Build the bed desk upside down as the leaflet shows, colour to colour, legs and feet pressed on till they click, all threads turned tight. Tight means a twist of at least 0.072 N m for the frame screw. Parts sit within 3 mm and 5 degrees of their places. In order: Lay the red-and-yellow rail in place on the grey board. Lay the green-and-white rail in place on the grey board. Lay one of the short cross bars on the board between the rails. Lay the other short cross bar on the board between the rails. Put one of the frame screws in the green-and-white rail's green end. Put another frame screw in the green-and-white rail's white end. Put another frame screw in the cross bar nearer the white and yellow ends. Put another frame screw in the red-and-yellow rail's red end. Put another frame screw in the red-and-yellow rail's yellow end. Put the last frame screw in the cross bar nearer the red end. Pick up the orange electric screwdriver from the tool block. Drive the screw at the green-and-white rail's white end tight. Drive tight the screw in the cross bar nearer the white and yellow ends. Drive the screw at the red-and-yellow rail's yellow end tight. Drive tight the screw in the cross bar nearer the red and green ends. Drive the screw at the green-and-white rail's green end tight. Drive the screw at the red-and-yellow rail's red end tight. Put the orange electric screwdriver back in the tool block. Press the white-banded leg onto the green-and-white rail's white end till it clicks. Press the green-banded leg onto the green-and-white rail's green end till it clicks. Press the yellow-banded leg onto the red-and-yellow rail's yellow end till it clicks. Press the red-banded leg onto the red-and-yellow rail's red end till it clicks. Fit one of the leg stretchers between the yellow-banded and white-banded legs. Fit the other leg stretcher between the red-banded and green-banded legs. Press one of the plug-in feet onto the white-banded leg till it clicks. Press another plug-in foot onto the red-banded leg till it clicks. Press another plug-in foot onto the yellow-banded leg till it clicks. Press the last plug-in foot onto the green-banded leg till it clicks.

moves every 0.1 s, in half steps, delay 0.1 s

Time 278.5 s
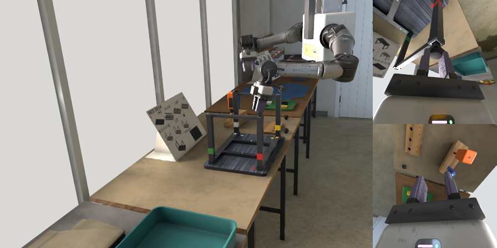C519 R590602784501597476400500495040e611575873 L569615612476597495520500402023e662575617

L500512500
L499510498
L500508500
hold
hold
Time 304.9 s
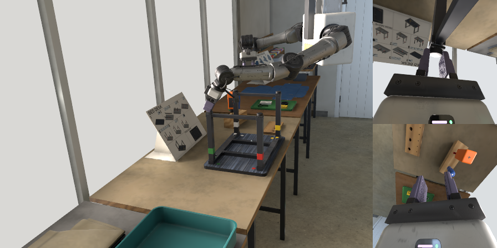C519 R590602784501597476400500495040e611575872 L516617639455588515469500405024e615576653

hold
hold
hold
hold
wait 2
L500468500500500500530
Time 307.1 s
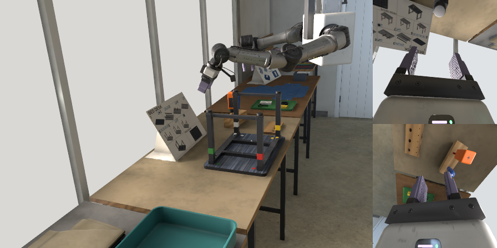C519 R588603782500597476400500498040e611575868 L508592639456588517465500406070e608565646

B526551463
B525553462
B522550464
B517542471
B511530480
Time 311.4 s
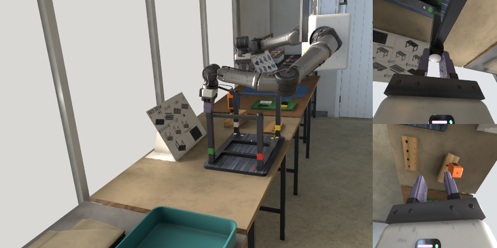C519 R579602768497597476401500513040e615575851 L517619639487599505469500405025e599584609

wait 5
L500506500
L500512500
L501518502
L501524502
L501530502
L501534502
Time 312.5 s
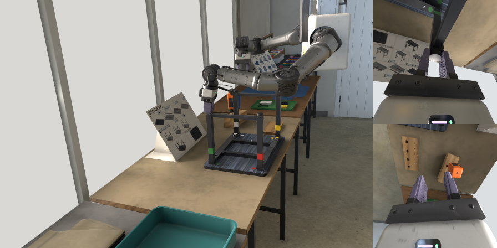C519 R578602767497597476401500513040e615575851 L516619639486599505469500405024e599584609

L501536502
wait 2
L501526502
L501514502
L503504500
L503496500
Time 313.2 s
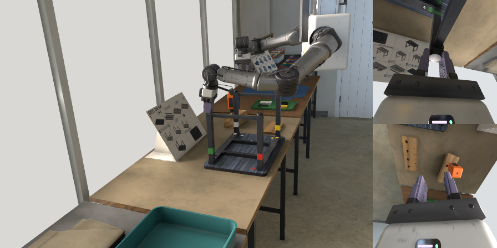C519 R578603768497597476401500513040e615575851 L517619639486599505469500405024e599584609

L501494502
hold
L500498500
hold
hold
L500490500
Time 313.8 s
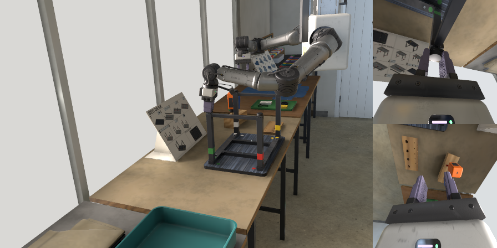C519 R579602768497597476401500513040e615575851 L517618639487599505469500405024e599583609

L500480500
L500478500
L500486500
L500494500
hold
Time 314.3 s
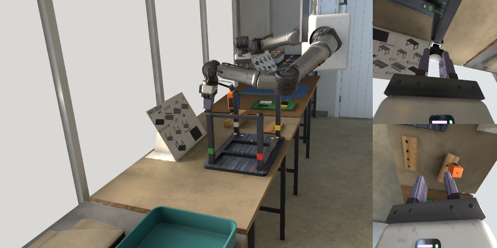C519 R579602768497597476401500513040e615575851 L517614639487599505469500405024e599582608

L500500500
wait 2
L500504500
L498508501
L498512501
L500512500
L502512499
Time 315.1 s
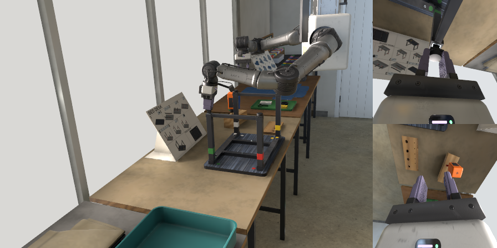C519 R579602768497597476401500513040e615575851 L516616639487599505469500405024e599583609

L500510500
L500508500
hold
hold
hold
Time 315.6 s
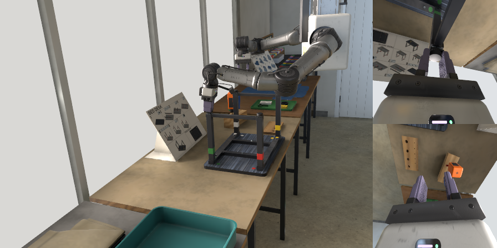C519 R579602768497597476401500513040e615575851 L517618639487599505469500405024e599583609

L500508500
L500518500
L498522501
L500522500
L500530500
L500536500
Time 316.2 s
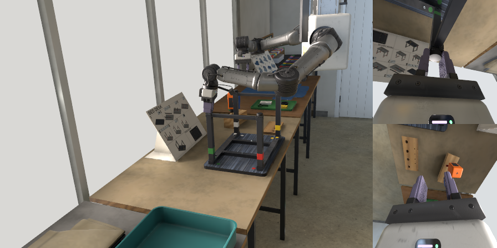C519 R578602767497597476401500513040e615575851 L516619639487599505469501405024e599584609

hold
hold
hold
L498524501
L500514500
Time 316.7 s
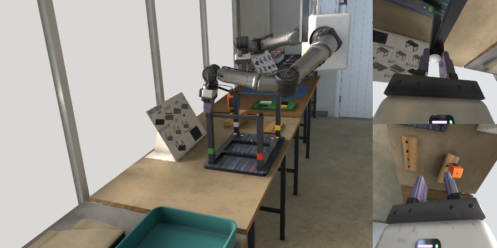C519 R578603767497597476401500513040e615575851 L517619639486599505469500405024e599584609

L500504500
L500496500
L500494500
hold
hold
L500498500499500498516
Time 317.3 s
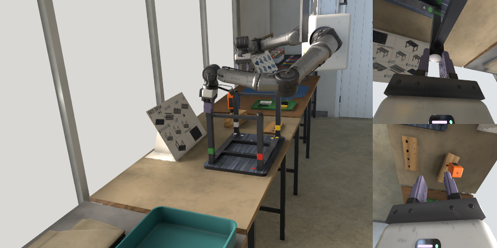C519 R579602768497597476401500513040e615575851 L517619639486599505469500405024e599584609

L500500500
hold
hold
L500502500
hold
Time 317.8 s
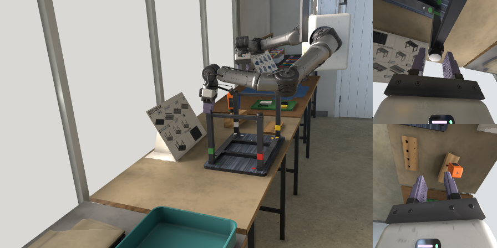C519 R579602768497597476401500513040e615575851 L517619639487599504469500405040e599584609

hold
hold
L504474499500500500530
L513448500
L542430494
L572434489e546470443
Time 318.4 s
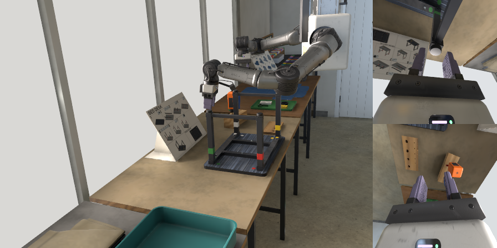C519 R578602768497597476401500513040e615575851 L520610639487599504469500405048e600581606

L598436485
L603438486
L597442488502500499500
L587450489
L568460490
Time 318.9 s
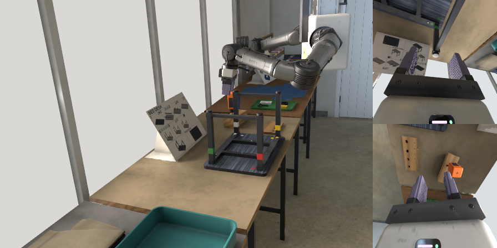C519 R579602768497597476401500513040e615575851 L544595635486599504469500405070e616573591

L547472494
L524486498
hold
hold
hold
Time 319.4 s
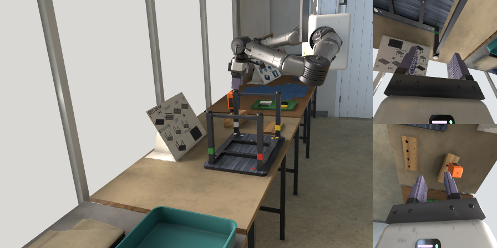C519 R579602768497597476401500513040e615575851 L550591634487599504469500405070e621570588

hold
hold
hold
hold
hold
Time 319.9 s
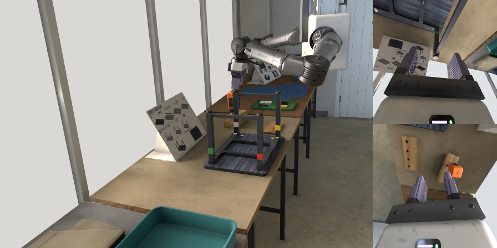C519 R579602768497597476401500513040e615575851 L550591634487599504469500405070e620570588

hold
hold
hold
hold
hold
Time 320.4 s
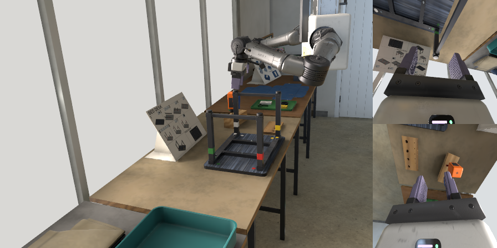C519 R579602768497597476401500513040e615575851 L550591634487599504469500405070e620570588

done
